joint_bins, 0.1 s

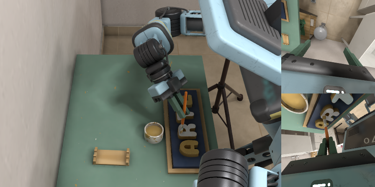R joints 108 27 -67 110 -61 81 128, 362 11 131, -51 52 -69, -72 -70 1, 9. L joints 35 123 19 94 125 -105 14, 395 477 330, 0 0 -100, 0 100 0, 110. Torso joints 299. Base. Camera 525 749 1016, -3 -68 -73, -100 2 2

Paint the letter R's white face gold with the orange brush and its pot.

128 127 128 126 128 128 128 0 128 128 128 128 128 128 128 255 128 128 128 128
